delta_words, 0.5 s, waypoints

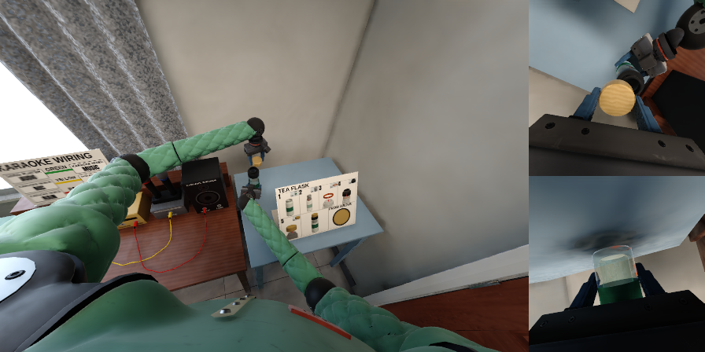R -60 856 664, 15 47 87, -99 0 17, 64. L -40 661 683, 1 100 1, -88 1 -47, 57. Base. Camera 1656, 0 75 66, 100 0 0

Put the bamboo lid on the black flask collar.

R right 0 tipaway 0 close 12 L left 19 down 13 near 21 tipnear 1 ccw 31 close 5 B500500500
